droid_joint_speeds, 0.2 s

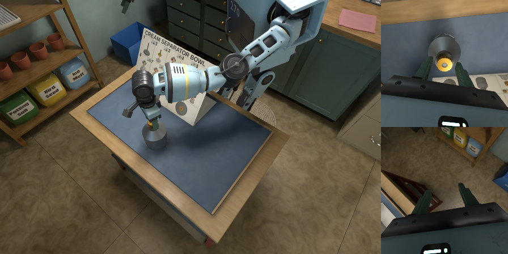R joints 110 64 -109 93 -108 54 43, 577 -440 215, 56 -7 -83, -12 -99 0, 66. L joints 86 25 -62 39 -114 95 23, 622 341 159, 0 0 -100, 22 -98 0, 55. Torso joints 514. Base. Camera 655 889 903, -19 -53 -83, -94 34 0

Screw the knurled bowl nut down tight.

[0.00, 0.00, 0.00, 0.00, 0.00, 0.00, 0.00, 0.40, -0.04, -0.01, 0.11, 0.01, -0.09, 0.03, 2.00, 0.50, 0.000, 0.000, 0.000, 0.00]
